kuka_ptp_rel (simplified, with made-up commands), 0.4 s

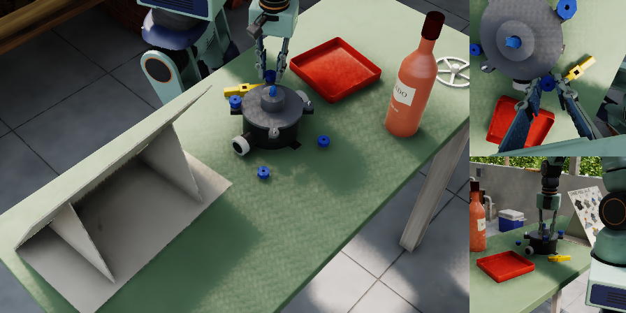R joints 32 17 -12 126 6 37 38, 307 -254 106, 1 -1 -100, -100 -8 -1, 26. Torso joints 430. Camera 590 -1219 992, -23 60 -77, 93 36 0

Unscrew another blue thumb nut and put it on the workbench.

PTP_REL {A1 8.00, A2 -0.03, A3 8.97, A4 -0.40, A5 -4.11, A6 0.38, A7 -43.36}
GRIP(18.7)
